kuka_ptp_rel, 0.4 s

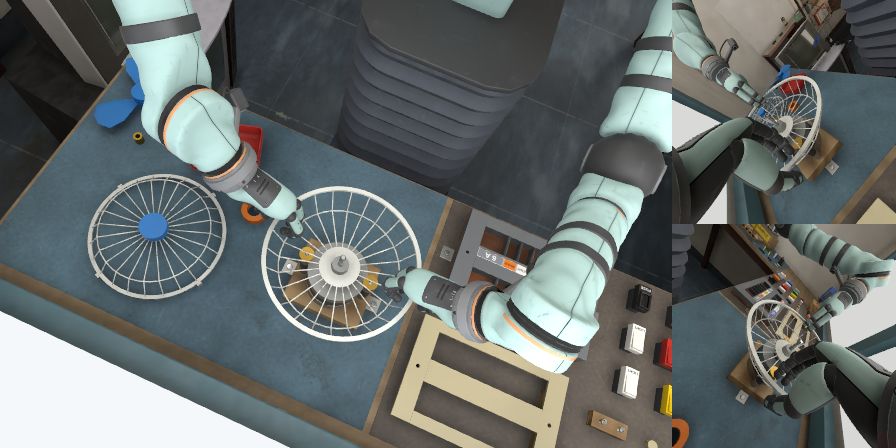R joints 104 46 -130 87 -8 30 79, 500 -123 159, 0 0 -100, 13 99 0, 22, tips 13 22 105, 20 57 106, 5 57 105. L joints 50 14 -11 68 101 -120 -28, 527 89 159, 0 0 -100, 13 99 0, 21, tips 12 -23 104, 20 -56 106, 5 -56 105. Torso joints 297. Base. Camera 714 -15 756, -38 -5 -93, -38 92 11

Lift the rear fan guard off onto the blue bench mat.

R: PTP_REL {A1 -0.69, A2 -0.24, A3 0.21, A4 -0.21, A5 0.10, A6 -0.42, A7 -0.20}
R: GRIP(18.8)
R: SET_thumb({thumb_x -0.2, thumb_y 3.1, thumb_z -0.5})
R: SET_index({index_x 0.0, index_y -3.9, index_z 0.0})
R: SET_middle({middle_x 0.0, middle_y -2.1, middle_z 1.0})
L: PTP_REL {A1 -0.11, A2 -0.24, A3 0.08, A4 -0.86, A5 -0.77, A6 0.71, A7 -1.19}
L: GRIP(17.7)
L: SET_thumb({thumb_x 0.9, thumb_y -3.3, thumb_z -0.1})
L: SET_index({index_x 0.0, index_y 4.2, index_z 0.0})
L: SET_middle({middle_x 0.0, middle_y 3.2, middle_z -0.1})
